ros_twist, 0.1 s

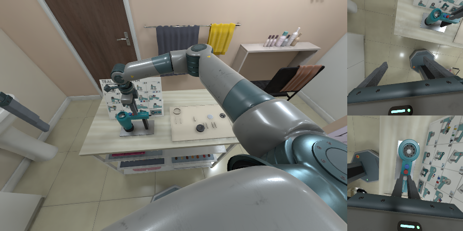R 636 0 1033, 1 0 -100, 94 -33 0, 15. L 463 330 1275, 0 0 -100, 0 -100 0, 128. Base. Head -24 52. Camera 125 -28 1581, 56 -25 -79, -40 -91 0

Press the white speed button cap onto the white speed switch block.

right_twist: {linear: {x: 0.002, y: -0.004, z: -0.015}, angular: {x: 0.00, y: 0.00, z: 0.00}}
right_gripper: {position: 0.000}
left_twist: {linear: {x: 0.000, y: 0.000, z: 0.000}, angular: {x: 0.00, y: 0.00, z: 0.00}}
left_gripper: {position: 0.128}
cmd_vel: {linear: {x: 0.000, y: 0.000}, angular: {z: 0.00}}
head: {pan: 0.00, tilt: 0.00}
